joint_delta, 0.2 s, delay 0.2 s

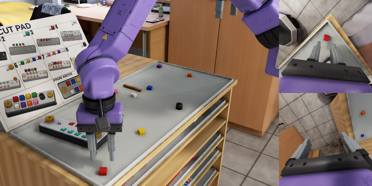R joints 105 42 91 98 60 123 -166, 500 -160 228, 0 0 -100, 0 100 0, 94. L joints 146 32 -63 102 40 -46 -116, 227 655 49, 0 0 -100, 63 78 0, 32. Torso joints 681. Base. Camera -256 939 469, 70 -57 -43, -63 -77 -1

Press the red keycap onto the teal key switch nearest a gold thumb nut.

R500501500500500500499500 L487551517478480536455500 B500500500
